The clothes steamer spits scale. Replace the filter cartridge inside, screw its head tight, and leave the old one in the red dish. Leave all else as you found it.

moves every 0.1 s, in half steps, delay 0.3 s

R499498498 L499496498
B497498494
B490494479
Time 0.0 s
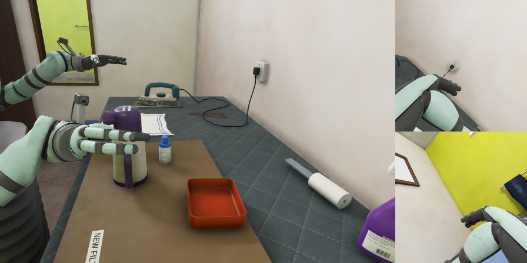C523 R480536326600499503502464407081t513490603i518589604m503590605e390577299 L425527463579501439439504421080t513510603i518411604m503411605e314567466

B481490463
B477488455
B480489459
B488493475
hold
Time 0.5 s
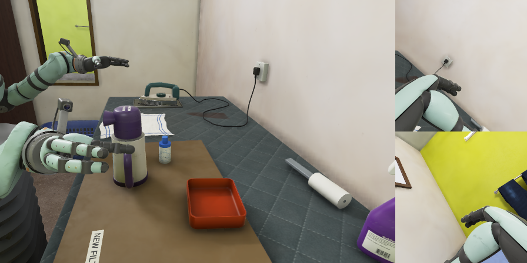C523 R471536307600499493493464407081t513490603i518589604m503590605e379577288 L430527449573501431431503427080t513510603i518411604m503411605e319567462

hold
hold
hold
hold
hold
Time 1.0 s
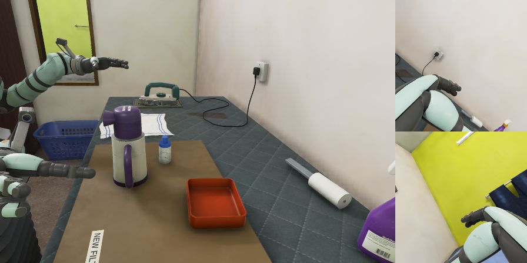C523 R467536300599499489489463408081t513490603i518589604m503590605e374577284 L432528443570501428428503430080t513510603i518411604m503411605e322567460

hold
hold
hold
Lt500503499i500496498m500498499
Lt500510495i500489494m500493496
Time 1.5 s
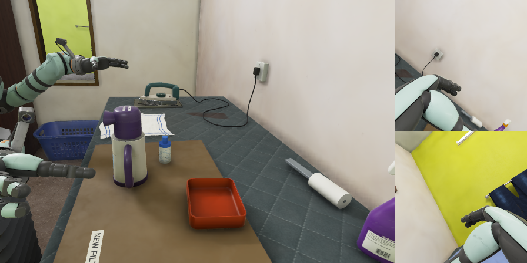C523 R467536299599499489489464407081t513490603i518589604m503590605e374577284 L432527442570501428428503430080t513510603i518411604m503411605e322567460

Lt498515491i500484490m500487492
Lt500517488i500483488m500486491
Lt500512490i500487490m500486490
Li500492492m500490492
hold
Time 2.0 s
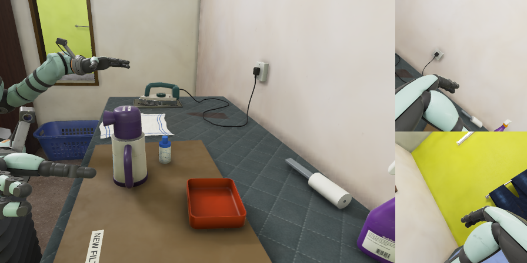C523 R467536299599499489489464407081t513490603i518589604m503590605e374577284 L432527442570501428428503430080t512524595i518398598m503399598e322567460

Lm500498498
hold
Ri499500500m500494500
Ri497500500m500472495
Ri496500500m501453477
Ri496500500m502457464
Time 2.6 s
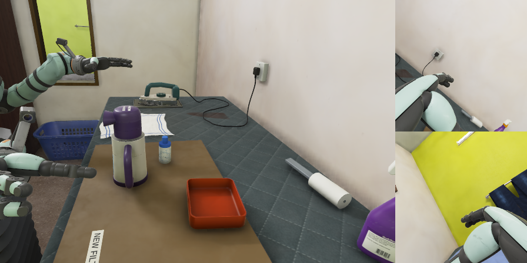C523 R467536299599499489489464407081t513490603i518589604m503589605e374577284 L432527442570501428428503430080t512531589i518390590m503389591e322567460

Rm503476467
Rm501492481
hold
Rm500499495
R498496501t500502500i500499500m500500496 L498498496t500498502i500504503m500503502
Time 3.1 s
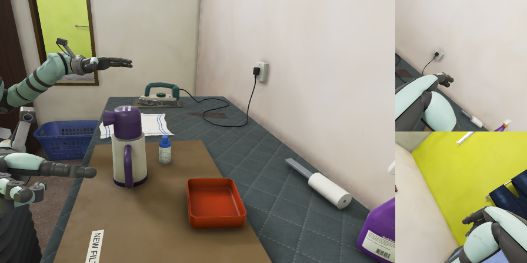C523 R467536299599499489489464407061t513490603i513588604m505538570e374577284 L432527442570501428428503430080t512531589i518390590m503389591e322567460

R505484515497494495500 L502504490503500501500t500492507i500510508m500508507
R514470531494484488500 L504510482504502504500t500492508i500503503m500504504
R522456552488476481500i500503499 L512524467510504511500t500493504i500505502m500502500
R526444570486468476500 L519538450513504513500t500503497i500504502m500502501
R526436581485462474500 L525548438515504517500t500501499i500505504m500505504
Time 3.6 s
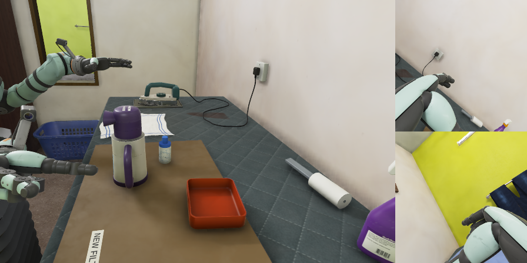C523 R468534302600496492491463408056t513492603i513584605m505536563e378577283 L432528441569503428428504431080t512527593i518395595m503394595e323568459

R519432587484460472500 L527554430520506521500i500502503m500503504
R510432591484458472500 L529558425522506522500t500497502i500502502m500504503
R503434595482456473500 L527556426520506521500t500497502
R498436598481456476500 L525550434518506518500t500495503i500504502m500503501
R492440598481454476500 L521542444515506517500t501487506i500511504m500506502
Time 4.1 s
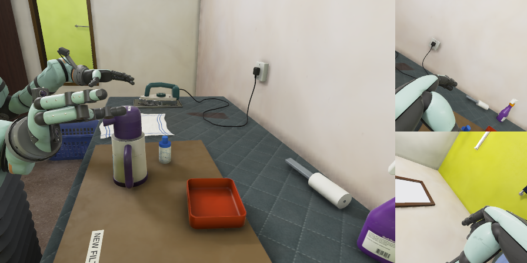C523 R474517324593475525510450414057t513492603i513586605m505537562e398573278 L439542425564524427425502434080t512525595i518400598m503398598e332573452

R484442600479452477500 L514528461511504512500t500498501i500500499m501500500
R477446601478452478500 L507516478508502507500t500502499m500498500
R471452602476452479500 L502506490504502503500m500497499
R464456601472450480500
R455462601468448481500 Li500499500
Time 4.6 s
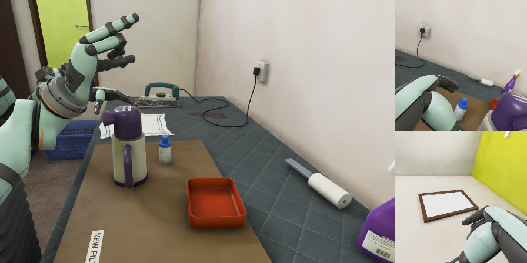C523 R472501352567465565529432433057t513492603i513586605m505537562e420562276 L445555411556543429422500438080t513516600i518405600m504402600e341576445

R451470601466448481500
R446478601461446484500
R441488600453444483500
R435504593444444483500
R433520588435444486500
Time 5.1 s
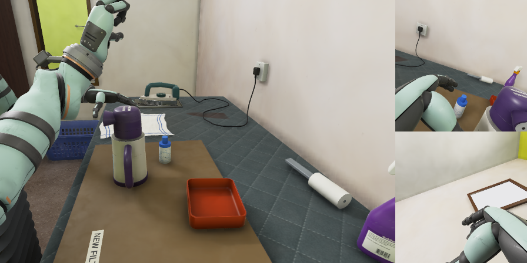C523 R460492381524479595538412471057t513492603i513586605m505536562e441542278 L445555410556544429421500438080t513520598i518401598m504400599e341576445

R439540574426450486500
R450556557419456485500
R469570531411468484500
R491580509409480484500
R520584486407494480500
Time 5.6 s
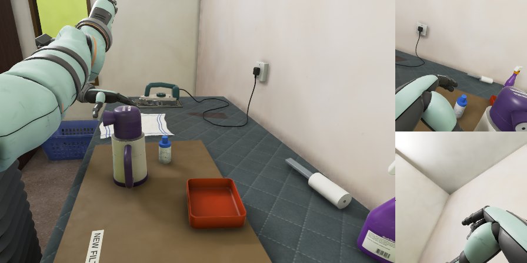C523 R443501405476535590524412541057t513492603i513586605m505536562e455510285 L445555410556544429421500438080t513520598i518401598m504400599e341576445

R541582470411506475500
R557566458420516471500
R563550452431522470500
R557530458449522474500
R542516468465516480500
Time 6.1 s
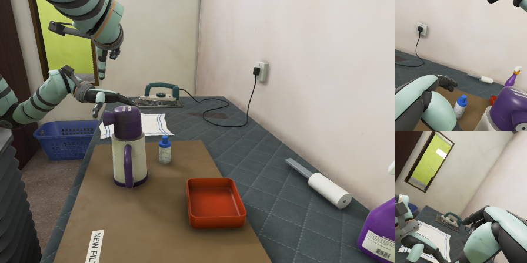C523 R447526402480593533509469595057t513491603i513586605m505536562e450466298 L445555410556544429421500438080t513520598i518401598m504400599e341576445

R520506483480508488500
R504500496
hold
hold
hold
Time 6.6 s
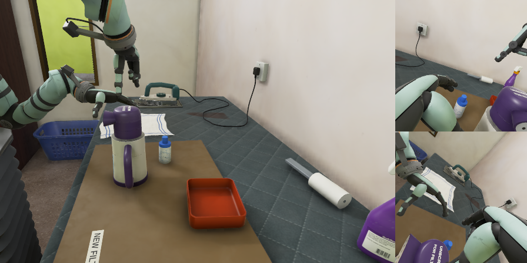C523 R459532392499600500520500598057t513491603i513586605m505536562e443453306 L445555410556544429421500438080t513520598i518401598m504400599e341576445

hold
R495496498 L497496499
R495496498
R496496500 L497496499
L497496499
hold
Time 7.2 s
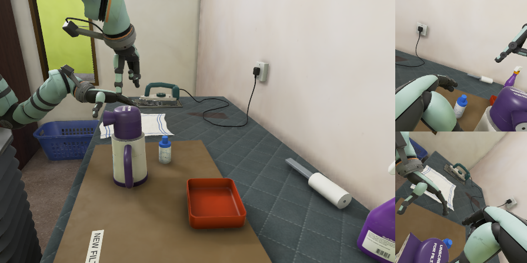C523 R459532392500600500520500598057t513491603i513586605m505536562e443452307 L445555410556544429421500438080t513520598i518401598m504400599e341576445

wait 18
R496506493500502500500t500501501i500501500 L498500487
R495514487t500503501i500498500 L502506472t500498501i500503502m500503502
R495522482 L514522457t500496502i500502501m500501500
R497528481502502499500 L527536446t500487505i500508503m500505501
R499532485e505506509 L534544443t500497502i500504503m500504503e522506464
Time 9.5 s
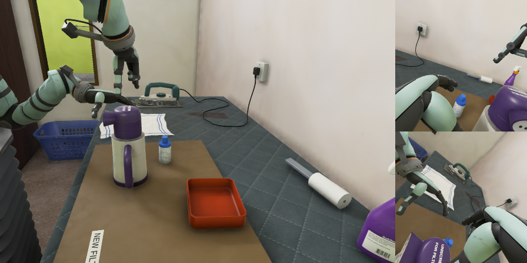C523 R458534392499600500521501598057t513492604i513586605m505536562e443452307 L445555408556544429421500438080t513520598i518401598m504400599e341576444

R497532490e511514508 L535544446m500503503e529500486
R497530495e513518509 L533536454t500503499m500502502e533496494
R496528497t500503500i500495500e513518509 L529526460t500499501i500504502m500504503e535492502
R496524500t500506500i500493500e513518509 L522518469t500495502i500507503m500505502e532490511
R496518500i500493500e513518507 L516512478i500507503m500505502e527490513
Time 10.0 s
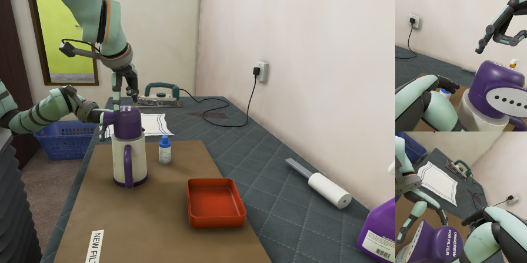C523 R458543388499600500522500598053t513495604i513584605m505536562e444453309 L454567393556544429421500438080t513515601i518406602m504405603e348578435

R497508499499502498500t500505500i500493500e508512503 L508504489t500494502i500506502m500506501e518494509
R497502499t500506500i500493500 Lt500497501i500501500
R496500497500500500500t500508501i500492501 Lt500498501m500505500
R496498497t501524499i501477498m500500498 Lt500503499i500499500m500505500
Rt503538494i504462492m500500497 Li500498500m500505500
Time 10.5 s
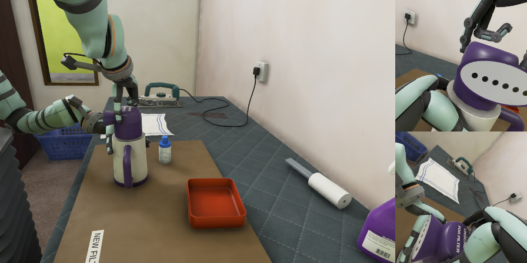C523 R458547388500600500523500597044t513500604i513576605m505536562e446456310 L458571388556544429422500438080t512510603i518411604m504412605e353576437

Rt503542491i504457489 Lt500486503i500504501m500502500
Rt503543491m500500497 Lt501469504i499516504m500508501
Ri499457488 Lt502454500i499525504m500513500
Rt507543490m500500497 Lt503452498i499527503m500514500
R496502502500490500500t514543490i490459487e508512498 L500500496m500514499
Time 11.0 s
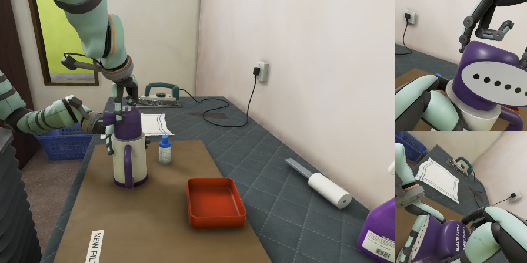C523 R459547388500600500523500597039t510503605i528572605m505537559e446456309 L458571388556544429422500438080t512508604i518411604m504417605e352576437

R503502501500484500500t517543490i499458488m500500497e516526487 L499502498t502457497i500526502m500516499
R503500501500478500500 L500502500m500518499
R501500502500470500500
R498502501500462500500m501501498
R496500500500454500500
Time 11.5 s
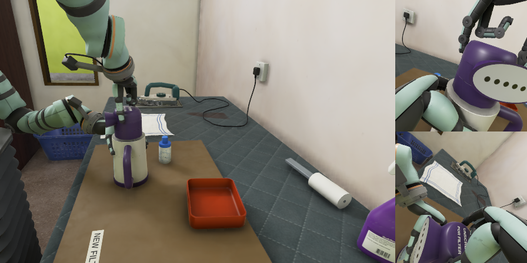C523 R458547388500600500512500599040t512502605i517574606m505537555e449461306 L458571388555544429421500439073t513502605i518416605m504416605e353576438

R494500501501444502500
R493500499501436502500t500543490i502458488
R493500499501440502500
R494500501501450502500e511536517
R496500500501462502500t497543490i507460489
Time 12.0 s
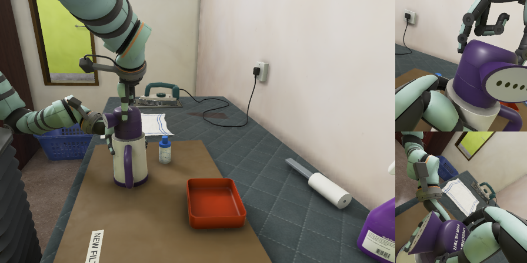C523 R459547388500600499473501596041t520502605i515574605m506538553e455477299 L458571388556544429422500438073t513502605i518417605m504416605e352576437

R496500500500474500500
R496500500502486499500t496543490i507459489 Lt500460497i499521502m499519499
hold
hold
hold
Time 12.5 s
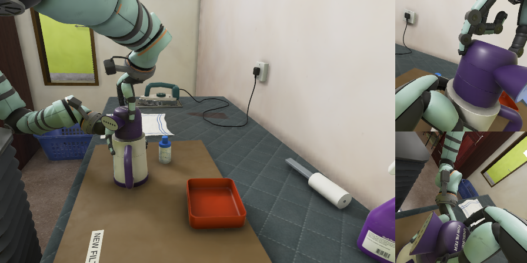C523 R458547388500600500440501580041t518502605i511573605m506538553e458486303 L458571388556544429421500438073t514502605i518417605m504416605e353576437

R499498498t498533495i505468494
R500498496501500502500t499512500i502489500
Rt500499500i500501500e503516496
R498500496t501498500
R492502493t501498500i500501500 Lt499460497
R484502486500502500500t501498500i500501500
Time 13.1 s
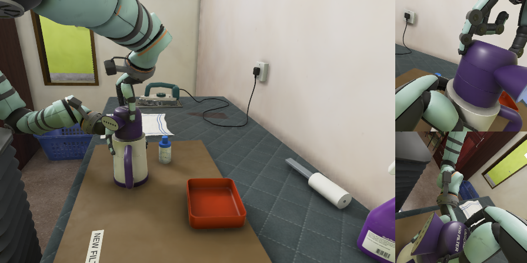C523 R458547388500600500440500580042t517501605i510575605m506538553e458488302 L458571388556544429421500438073t513502605i518417605m504416605e353576437

R475500472500506500500t499495500i500505500m500500501
R471498461500506500500t497491499i502510499m500499505
R478498444500508500500t497493499i503508500m499499506
R491498433500510500500t497495499m499499506
R513496433498508501500t498499500i501500501m500500504
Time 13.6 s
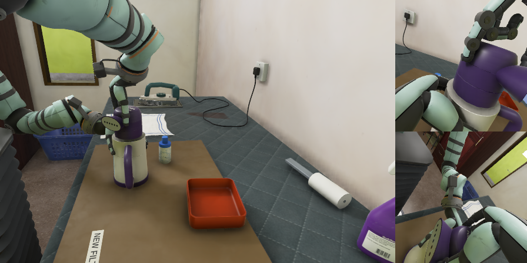C523 R454548382500600500442500582052t516495604i510583604m506537555e457487295 L458571388555544429421500438073t513502605i518417605m504416605e353576437

R533496441498508501500t499501500m500500503
R550498457500510500500 Lt498460497i500521503m500520500
R561498474500510500500i501497501
R564498494498510501500
R562496516498510501500i500496501
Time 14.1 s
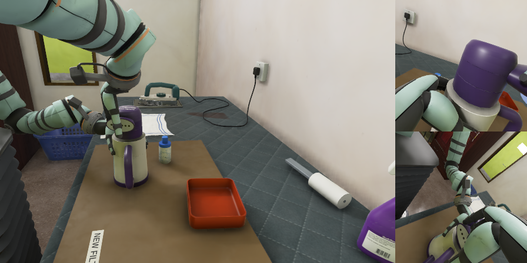C523 R459548366500600500450500587058t513492604i512589604m505536562e452487280 L458571388555544429421500438073t513502605i518416605m504416605e353576437

R552496536500510500500e519504546
R540498552499510498500e519500555
R521496563501510497500e518502558
R501496569501510497500
R477496565499510498500
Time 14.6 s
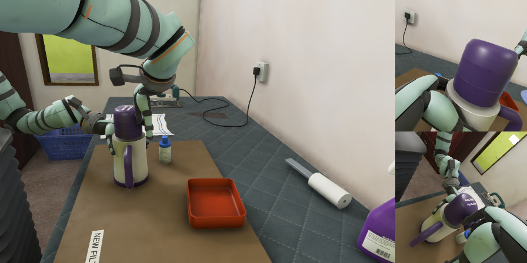C523 R474548370499600500458500591056t513492604i514585605m505536562e454489285 L458571388556544429421500438074t513502605i518415605m504416606e353576437

R458496559500510500500i499502499
R439496544502510499500i499503499
R428496525502510499500e496470509
R425496502502510499500
R427496483500508500500i501501499 Lt498461497
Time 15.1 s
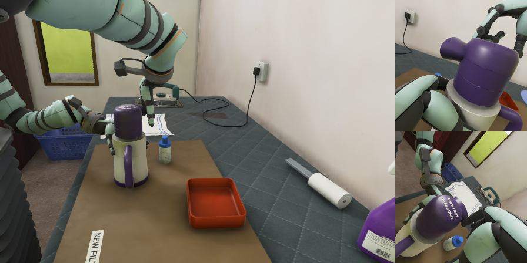C523 R468548388500600499467500594055t513492604i512583605m505536562e458487299 L458571388556544429421500438074t513502605i518415605m504416606e353576437

R436496463500508500500i501500500
R448496446500510500500i502499500
R467496436499510503500i502497501
R487498430499508503500i502495501e475492434
R510498432498508501500i502494502e475498437
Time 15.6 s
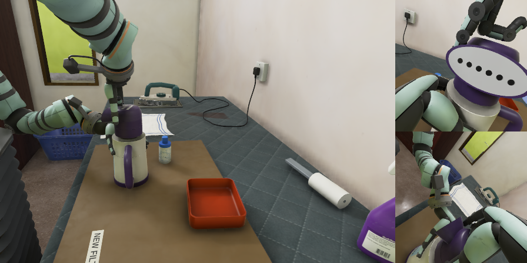C523 R450547382501600500476500597056t513492604i512585604m505536562e453477291 L458571388556544429421500438074t513502605i518415605m504416606e353576437

R529498438498508501500i501493502e476506445
R545498452500508500500i501493502
R557498471500510500500i500493501
R564496494497510499500i500494501
R564496512497510499500
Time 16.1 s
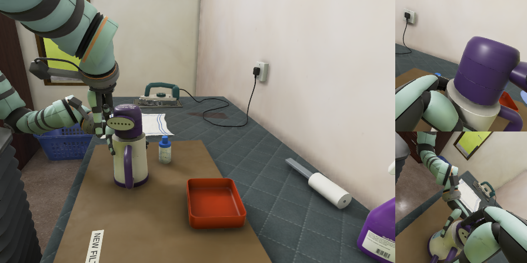C523 R454547365500600501485499599054t513492604i514580606m505536562e447477275 L458571388555544429421500438074t513502605i518415605m504416606e353576437

R556496535500510500500
R542498553500510500500i499499500
R524496564499510498500i499501500e524490564
R504496570501510497500i499503499
R478496567501510497500
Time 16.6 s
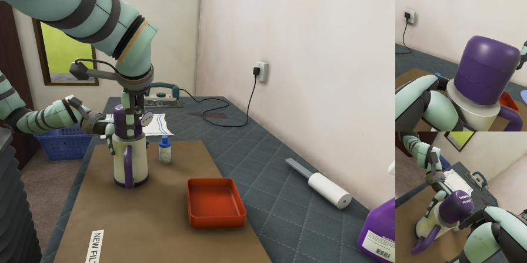C523 R470547370499600500494500600050t513492604i514573607m505536562e451480282 L458571388555544429421500438074t513502605i518415605m504416606e353576437

R460496558501510497500i499505499
R450496543500508500500
R450496525500506500500
R458496510500504500500i501502500
R470496502500508500500e489470519
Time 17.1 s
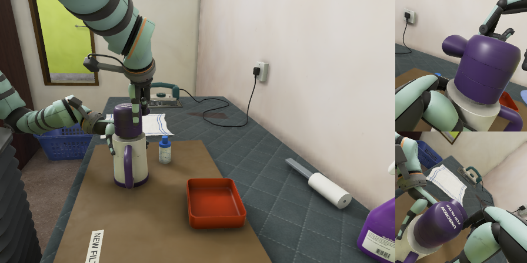C523 R466546385500600500502500600051t513492604i512575606m505536562e454475295 L458571388555544429421500438074t513502605i518415605m504416606e353576437

R485498501500528500500e478444531
R493498499500550500500i502500500e478448531
R495496498498564501500t500506501i501497501e496488513
R498494501500578500500t500508501i500502500
R503492501502580499500i499503499
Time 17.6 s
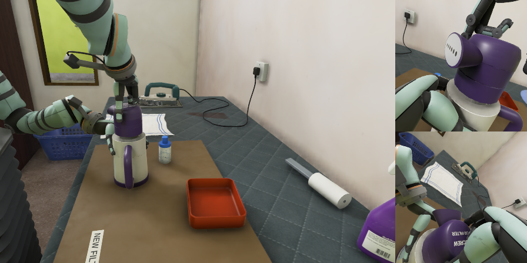C523 R458546387500600499525501597053t513492604i513578606m505536562e449462304 L458571388555544429421500438074t513502605i518415605m504416606e353576437

R500494500502550499500t500505500i499504499
R498496501t499505500i499503499
hold
Rt500503500i500496500
Rt500512501i500487502m500500499
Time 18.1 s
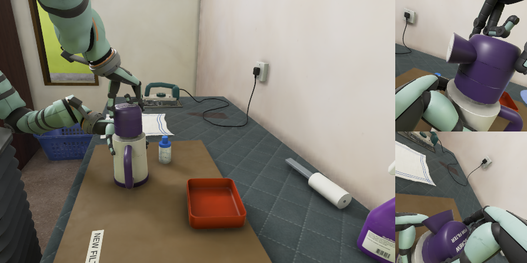C523 R459546388500600500568500573046t513500605i513582606m505536562e450462307 L458571388555544429421500438074t513502605i518415605m504416606e353576437

Rt501522499i501477501m500500497
Rt501528497i501474499
Rt502528497m500500497
R498498501500498500500t502532496i502471497m500500497
R498496501500482500500t503534495i503468496
R498496501500464500500t503535494m500500497
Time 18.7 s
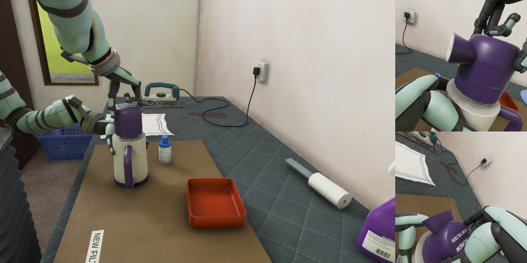C523 R458546388500600500568500573041t512503605i513576606m505536560e450462308 L458571388555544429421500438074t513502605i518415605m504416606e353576437

R497498499500442500500i502468496
R497498499498428501500m500500498
R498496501500426500500i502467495m500500498e511528477
R501496502502428499500e528574463
R500498500500424500500 Lt498462497m499521499
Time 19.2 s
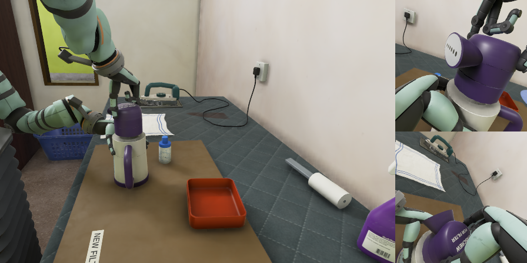C523 R458546387500600499547501588040t512504605i513576606m505537555e450463304 L458571388555544429421500438074t513502605i518415605m504416606e353576437

R499496498500416500500t500535494m500501499
R497496499501414502500
R497496499501416502500
R497496499502428499500
R497496499502444499500
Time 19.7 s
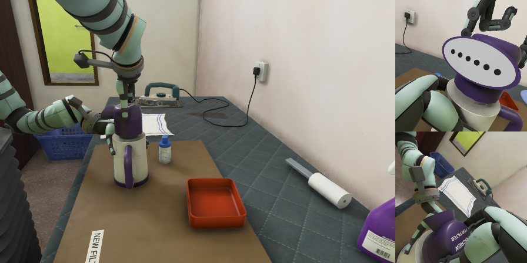C523 R459545387500600499470501595040t515504605i512576606m505537553e457484298 L458571388555544429421500438074t513502605i518415605m504416606e353576437

R497494499500466500500
R497492499e503514510
R497488499e502508504
R497486499
R498486501
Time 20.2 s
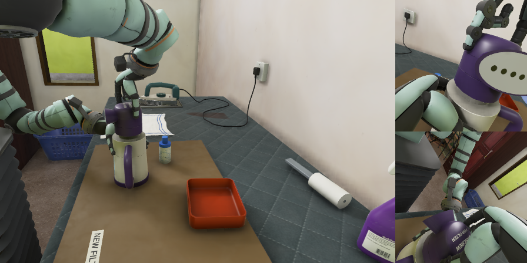C523 R459545387500600500427499569040t513504605i512576606m505538553e459491304 L458571388555544429421500438074t512502605i518415605m504416606e353576437

hold
hold
hold
hold
hold
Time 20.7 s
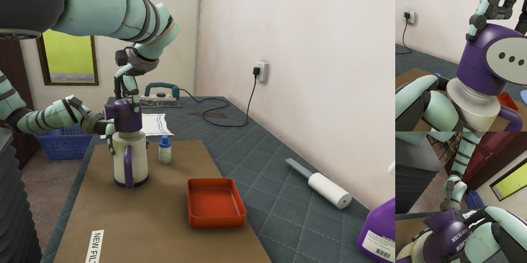C523 R459543387500600500427500569040t513504605i512576606m505538553e459491304 L458571388555544429421500438074t512502605i518415605m504416606e353576437

R499496498t500534494
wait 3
R498486501t502532495i503468497
R498472501t502530495i503470497
R497454499t502529496i502471497e500494504
R500444496t502528496e498492496
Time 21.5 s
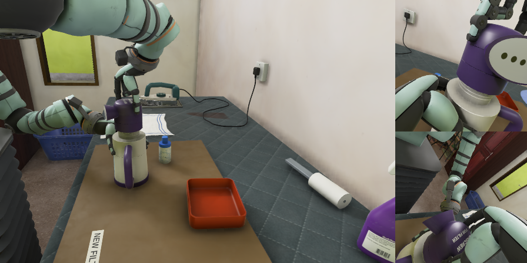C523 R459542387500600500427500569040t511504605i512577606m505538553e459490304 L458571388555544429421500438074t512502605i518415605m504416606e353576437

R511460472500512500500i501472497
R523482448500526500500i501472498
R534494426500536500500
R541502412500542500500t503527497i501473498
R539518413498548501500
